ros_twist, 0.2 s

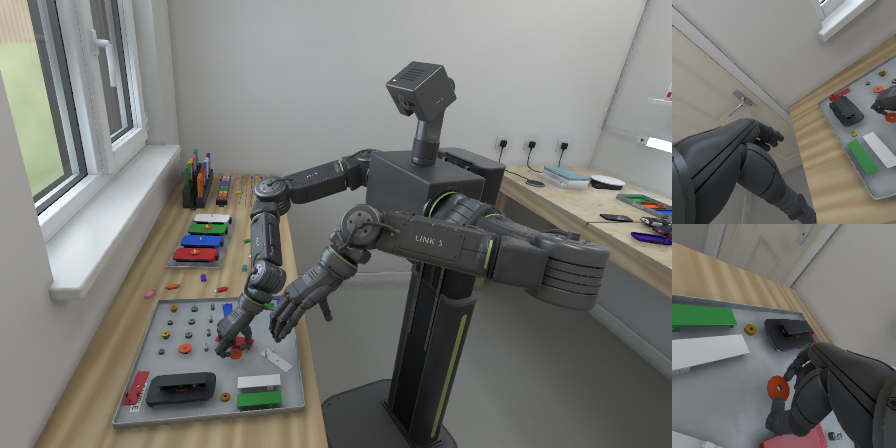R 548 38 830, 0 0 -100, 97 25 0, 14, tips 14 20 90, 14 56 91, 5 37 56, -8 34 50, -18 34 45. L 476 274 1082, 0 0 -100, -100 0 0, 81, tips 13 10 103, 18 -89 104, 3 -90 105, -11 -90 102, -24 -88 86. Base. Camera 692 779 1525, -42 -81 -42, -90 43 8

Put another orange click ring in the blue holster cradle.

right_twist: {linear: {x: 0.000, y: 0.001, z: 0.125}, angular: {x: 0.00, y: 0.00, z: 0.00}}
right_gripper: {position: 0.010}
right_thumb: {thumb_x: 0.001, thumb_y: 0.006, thumb_z: 0.000}
right_index: {index_x: 0.000, index_y: 0.000, index_z: 0.000}
right_middle: {middle_x: 0.000, middle_y: 0.000, middle_z: 0.000}
right_ring: {ring_x: 0.000, ring_y: 0.000, ring_z: 0.000}
right_little: {little_x: 0.000, little_y: 0.000, little_z: 0.000}
left_twist: {linear: {x: 0.000, y: 0.000, z: 0.000}, angular: {x: 0.00, y: 0.00, z: 0.00}}
left_gripper: {position: 0.081}
left_thumb: {thumb_x: 0.000, thumb_y: 0.000, thumb_z: 0.000}
left_index: {index_x: 0.000, index_y: 0.000, index_z: 0.000}
left_middle: {middle_x: 0.000, middle_y: 0.000, middle_z: 0.000}
left_ring: {ring_x: 0.000, ring_y: 0.000, ring_z: 0.000}
left_little: {little_x: 0.000, little_y: 0.000, little_z: 0.000}
cmd_vel: {linear: {x: 0.000, y: 0.000}, angular: {z: 0.00}}
